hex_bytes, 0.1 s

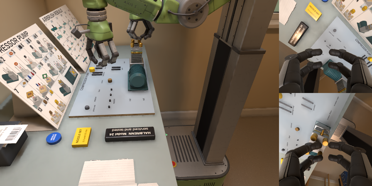R 7 274 888, 6 99 -10, 88 0 48, 14, tips 18 -15 131, 18 15 131, -18 14 131, -18 -15 130. L -131 272 602, 0 100 0, -69 0 73, 15, tips 19 15 131, 18 -16 131, -18 -15 130, -18 15 130. Base. Camera 1278, 0 55 84, 100 0 0

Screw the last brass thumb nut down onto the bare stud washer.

80782D8007AF7FD561E3E800800800800800800800800800800800800800800800800800800E1C800800800800800800800800800800800800800800800
